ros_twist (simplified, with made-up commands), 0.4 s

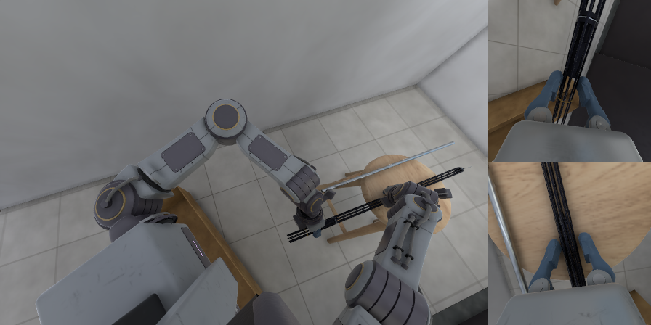R 640 -203 469, 45 -20 -87, -34 -94 4, 28. L 361 -99 469, 3 -55 -83, -28 -80 52, 22. Base. Camera 195 44 1026, 23 28 -93, 78 -63 0

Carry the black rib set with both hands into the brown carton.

right_twist: {linear: {x: 0.000, y: 0.000, z: 0.000}, angular: {x: 0.00, y: 0.00, z: 0.00}}
right_gripper: {position: 0.000}
left_twist: {linear: {x: 0.000, y: 0.000, z: 0.000}, angular: {x: 0.00, y: 0.00, z: 0.00}}
left_gripper: {position: 0.001}
cmd_vel: {linear: {x: 0.000, y: 0.000}, angular: {z: 0.000}}
